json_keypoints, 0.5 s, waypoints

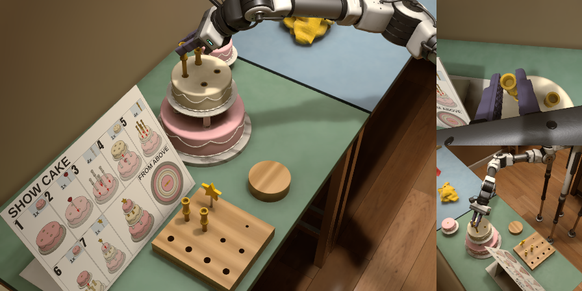R 862 435 295, 55 51 -66, 69 -73 0, 18. Base. Camera -121 974 1199, 56 -36 -75, -55 -84 -1
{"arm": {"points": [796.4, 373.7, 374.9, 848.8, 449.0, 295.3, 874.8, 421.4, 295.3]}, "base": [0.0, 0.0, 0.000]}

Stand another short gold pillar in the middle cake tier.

{"arm": {"points": [795.3, 373.1, 323.7, 849.3, 446.8, 244.1, 871.7, 422.9, 243.9]}}
